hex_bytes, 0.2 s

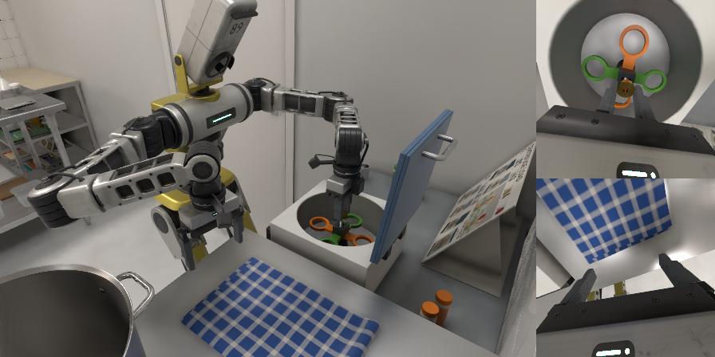R -126 497 555, 0 100 0, -75 0 -66, 110. L 182 553 752, 0 100 0, 63 0 78, 28. Base. Camera 714, -1 51 86, 100 3 0

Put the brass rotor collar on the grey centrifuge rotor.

8008008008008008000007FF7FC880800800800D55800800800
